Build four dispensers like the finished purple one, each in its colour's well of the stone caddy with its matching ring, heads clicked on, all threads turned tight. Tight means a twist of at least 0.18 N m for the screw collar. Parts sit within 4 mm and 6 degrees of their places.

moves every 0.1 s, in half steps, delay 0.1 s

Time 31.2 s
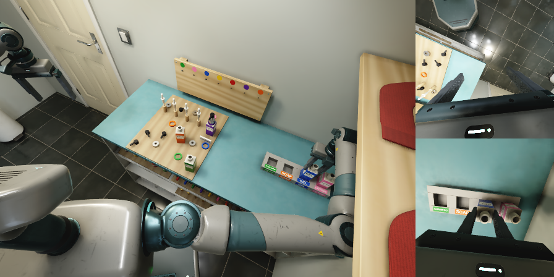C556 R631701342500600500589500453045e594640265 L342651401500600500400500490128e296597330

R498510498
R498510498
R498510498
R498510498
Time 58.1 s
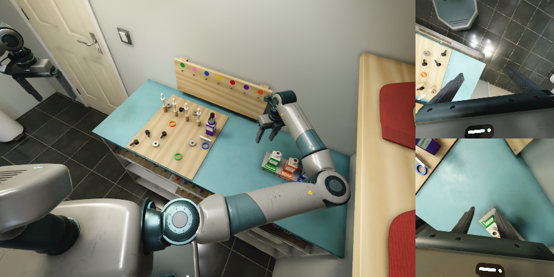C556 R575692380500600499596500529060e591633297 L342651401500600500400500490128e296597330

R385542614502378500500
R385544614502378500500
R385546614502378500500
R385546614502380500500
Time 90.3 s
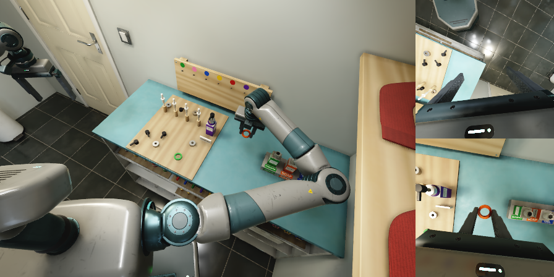C556 R557680377509598518589500455041e592632293 L342651401500600500400500490128e295597330

R660514418509500495500
R658516420509500495500
R656516420
R652516423507500495500e489522397
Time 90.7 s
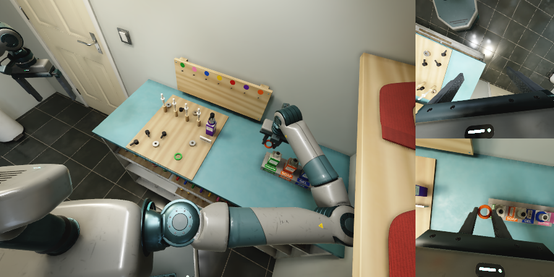C556 R583683365511597523589501455041e594637268 L342651401500600500400500490128e295597330

R637518428e489518419
R614524438e490516437 Le504496502
R585526453e492510457
R551526470e494508473
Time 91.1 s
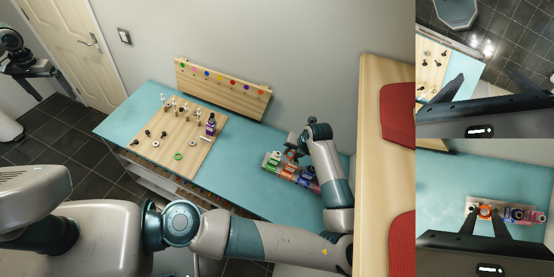C556 R606687354512596526589501455041e593640253 L342651401500600500400500490128e296598330

R526522484
R509514493
hold
hold
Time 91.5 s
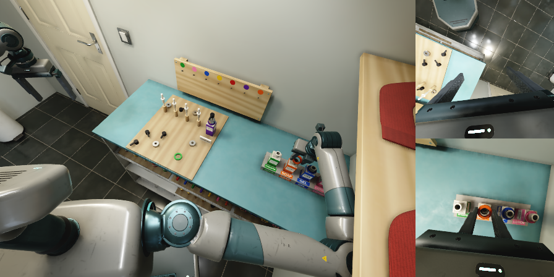C556 R612691350513596526589500455041e592641250 L342651401500600500400500490128e296597330

hold
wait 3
R496496498
R494496497
hold
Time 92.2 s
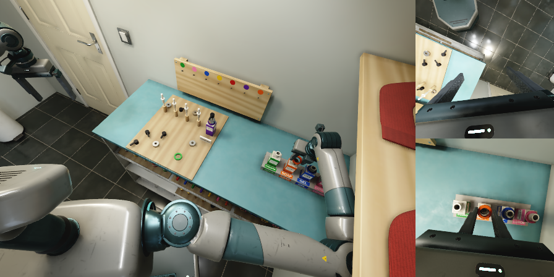C556 R612691350513596526589500455041e592641250 L342651401500600500400500490128e296597330

hold
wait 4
R498500498
R498504500
R498508500
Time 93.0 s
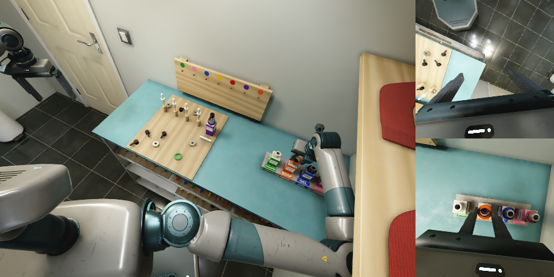C556 R612691350513596526589500455041e592641250 L342651401500600500400500490128e296597330

R500508502
R502504504498500500500
R502502504487500507500
R500502504475500514500
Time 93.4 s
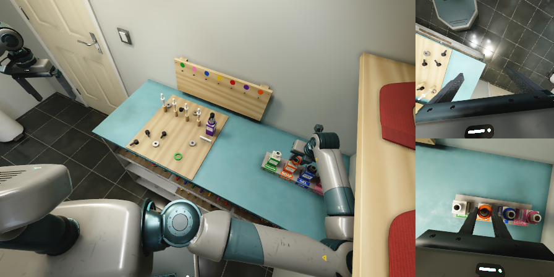C556 R612693351513596525589500455041e592640251 L342651401500600500400500490128e296597330

R498504502464500519500
R496506500460500520500
R496508498466500517500
R496508496
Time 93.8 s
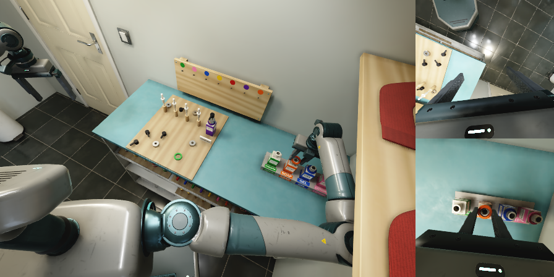C556 R612694351504599509589501454041e594637262 L342651401500600500400500490128e296597330

R497508494490500503500
R497510494
R498510496
R498510498
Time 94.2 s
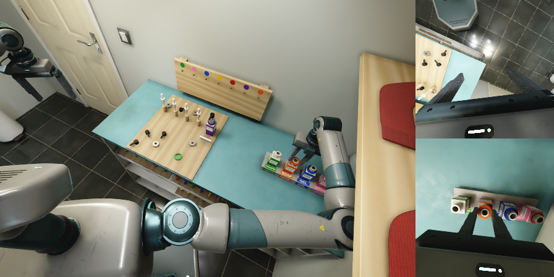C556 R612696351500600500589500454041e594636268 L342651401500600500400500490128e295597330

R498510500
R498510498
R498508498
hold
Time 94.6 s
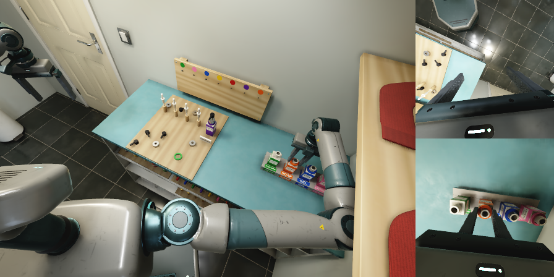C556 R612698351500600499589500454041e594636268 L342651401500600500400500490128e296597330

hold
hold
R498498498500500500519
hold
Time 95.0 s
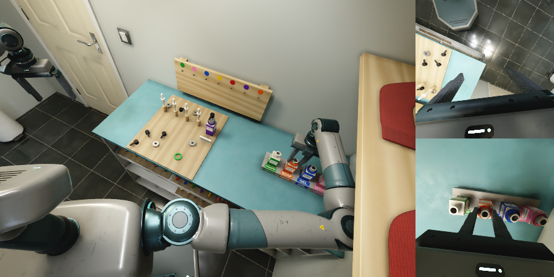C556 R612698351500600500589500454041e594636268 L342651401500600500400500490128e296597330

hold
hold
R498490498
R494466499
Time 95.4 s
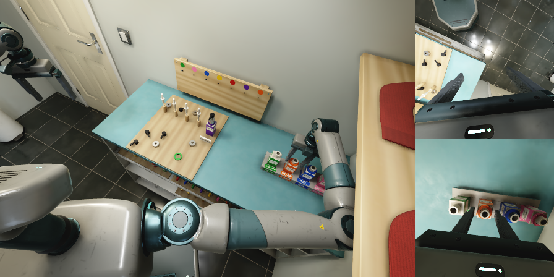C556 R612698351500600499589500454060e594636268 L342651401500600500400500490128e296597330

R482442500
R453428504
R421432507e499502512
R382458511e499506516
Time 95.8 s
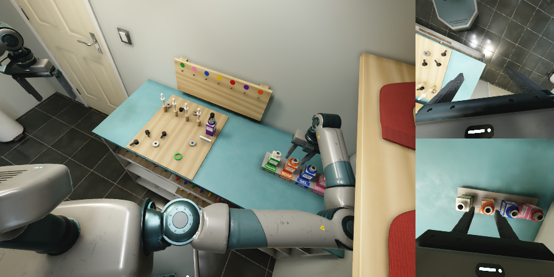C556 R606689352500600500589500454060e594636269 L342651401500600500400500490128e296597330

R354486517
R336512519
R328528519
R324536518
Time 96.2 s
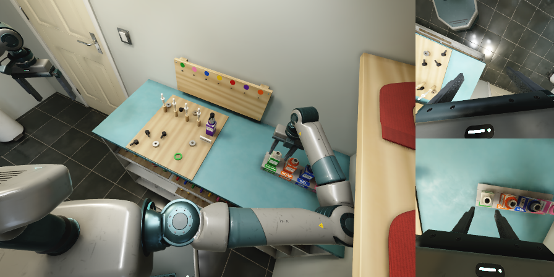C556 R582689355501600500589499454060e594636272 L342651401500600500400500490128e296597330

R324540516
R324540518
R324542518
R324542518
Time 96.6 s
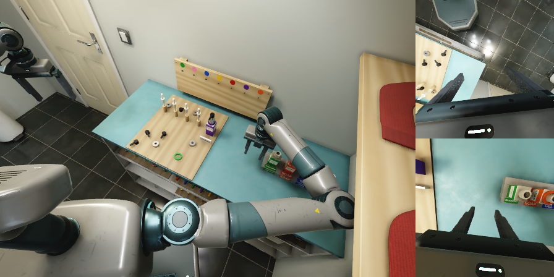C556 R558695358501600500589499454060e594635280 L342651401500600500400500490128e296597330

R324542518
R324540518e467496640 Le502500502
R324540518e454494651
R326540518
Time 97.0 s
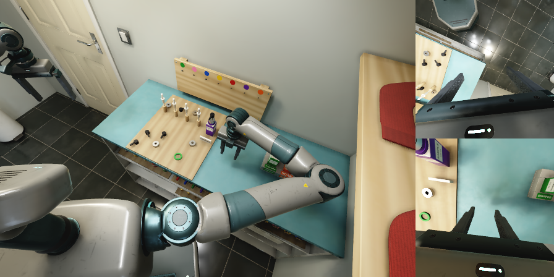C556 R527702362501600500589499454060e589634305 L342651401500600500400500490128e296597330

R326540516
R326540518
R326540516
R332538517e388520655
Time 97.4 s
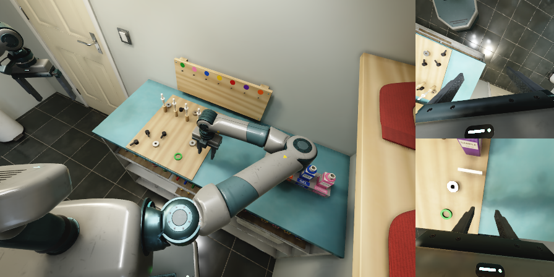C556 R503708365501600499589499454060e580634325 L341651401500600500400500490128e296597330

R340536516e383516640
R362530514
R387524510
R417518507
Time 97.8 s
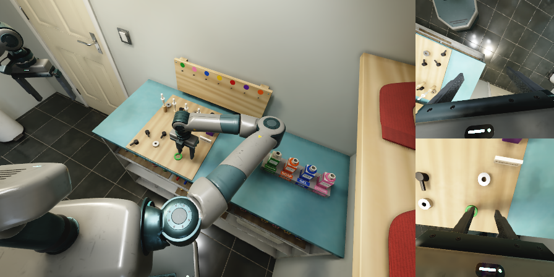C556 R478714368501600499589499454060e562637349 L341651401500600500400500490128e296596330

R445512505
R470506501
hold
hold
